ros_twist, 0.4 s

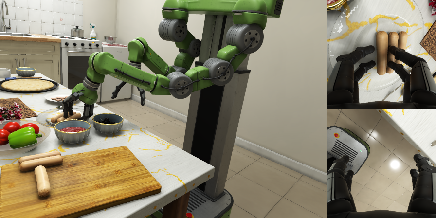R 316 -219 811, 12 -1 -99, 63 -77 9, 126, tips 18 -74 147, 18 74 147, -18 74 147, -18 -74 147. L 620 -174 786, 26 -35 -90, 47 -77 44, 28, tips 18 22 147, 18 -22 146, -18 -21 146, -18 22 146. Camera 1030 688 1151, -69 -65 -31, -71 70 11

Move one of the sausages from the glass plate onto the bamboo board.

right_twist: {linear: {x: 0.000, y: 0.000, z: 0.000}, angular: {x: 0.00, y: 0.00, z: 0.00}}
right_gripper: {position: 0.126}
right_thumb: {thumb_x: 0.000, thumb_y: 0.000, thumb_z: 0.000}
right_index: {index_x: 0.000, index_y: 0.000, index_z: 0.000}
right_middle: {middle_x: 0.000, middle_y: 0.000, middle_z: 0.000}
right_ring: {ring_x: 0.000, ring_y: 0.000, ring_z: 0.000}
left_twist: {linear: {x: -0.001, y: 0.001, z: -0.001}, angular: {x: 0.00, y: 0.00, z: 0.00}}
left_gripper: {position: 0.022}
left_thumb: {thumb_x: 0.000, thumb_y: -0.015, thumb_z: 0.000}
left_index: {index_x: 0.000, index_y: 0.012, index_z: 0.002}
left_middle: {middle_x: 0.000, middle_y: 0.014, middle_z: 0.001}
left_ring: {ring_x: 0.000, ring_y: -0.011, ring_z: 0.002}
